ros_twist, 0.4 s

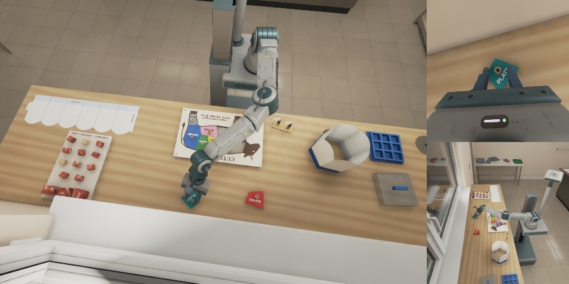R -186 -778 900, -13 -59 -80, -98 21 1, 40. Base. Camera -85 -833 1827, -4 34 -94, 99 13 0

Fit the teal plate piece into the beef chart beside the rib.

twist: {linear: {x: -0.001, y: -0.013, z: -0.017}, angular: {x: 0.00, y: 0.00, z: 0.00}}
gripper: {position: 0.040}
cmd_vel: {linear: {x: 0.000, y: 0.000}, angular: {z: 0.000}}
